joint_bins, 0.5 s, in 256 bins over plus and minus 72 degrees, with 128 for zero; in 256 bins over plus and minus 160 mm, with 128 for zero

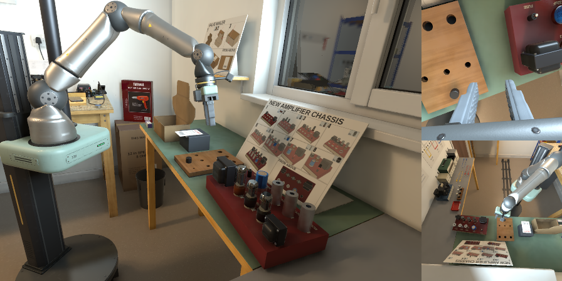R joints -51 38 -53 93 27 53 -38, 609 120 203, 21 -10 -97, 50 -84 20, 35. Torso joints 481. Base. Camera 818 -646 411, -24 91 -33, 96 28 6

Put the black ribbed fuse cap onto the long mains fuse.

133 123 148 148 127 118 82 80 129 128 128 128
